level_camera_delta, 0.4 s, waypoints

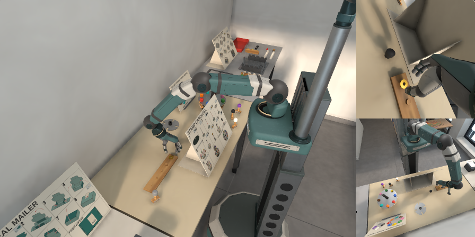R -30 1068 1089, -1 99 -13, 100 2 10, 42, tips 15 18 125, 24 76 125, 7 76 125. Base. Camera 1139, 0 61 79, 100 -1 0

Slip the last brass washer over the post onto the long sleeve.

R497503496503503497501t500500500 B500500500
